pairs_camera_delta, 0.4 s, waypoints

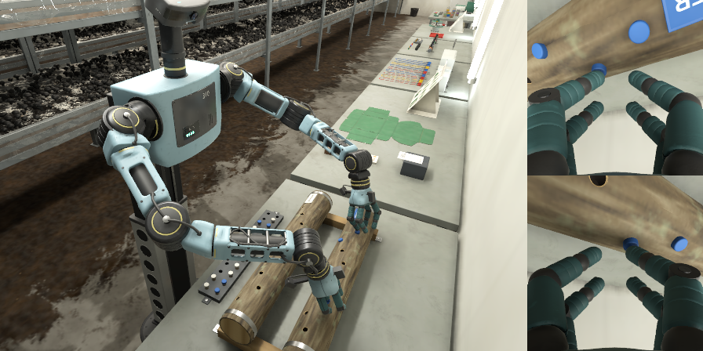R 182 323 873, 39 74 55, 0 -60 80, 22, tips 18 -20 131, 19 18 131, -19 20 131, -19 -20 131. L 336 168 1117, 16 97 19, 83 -24 51, 22, tips 19 20 131, 19 -18 130, -19 -20 131, -19 20 131. Base. Camera 898, 3 -83 -55

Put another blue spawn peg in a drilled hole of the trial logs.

R: position x=-78 y=-62 z=+12 rotation rx=-1.2 ry=-2.7 rz=-3.6 grip=+3 thumb thumb_x=+0 thumb_y=+0 thumb_z=+0 index index_x=+0 index_y=+3 index_z=+1 middle middle_x=+0 middle_y=+0 middle_z=+0 ring ring_x=+0 ring_y=+0 ring_z=+0 | L: position x=-84 y=-58 z=+4 rotation rx=-0.7 ry=+4.3 rz=+1.1 grip=+3 thumb thumb_x=+0 thumb_y=+0 thumb_z=+0 index index_x=+0 index_y=-3 index_z=+1 middle middle_x=+0 middle_y=+0 middle_z=+0 ring ring_x=+0 ring_y=+0 ring_z=+0 | base forward=+0 left=+0 turn_left=+0.0
